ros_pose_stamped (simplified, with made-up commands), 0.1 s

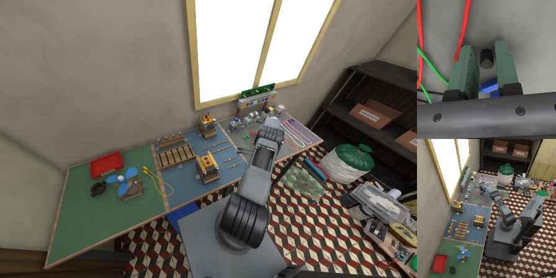R 450 -484 19, 0 0 -100, 1 -100 0, 21. Base. Camera 12 134 763, 61 -27 -75, -41 -91 0
pose: {position: {x: 0.4499, y: -0.4843, z: 0.0185}, orientation: {x: 1.000, y: 0.004, z: -0.001, w: 0.002}}
gripper: {position: 0.0214}
base: {forward: 0.0000, left: 0.0000, turn_left: 0.000}

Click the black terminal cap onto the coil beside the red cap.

pose: {position: {x: 0.4497, y: -0.4845, z: 0.0164}, orientation: {x: 1.000, y: 0.004, z: 0.000, w: 0.002}}
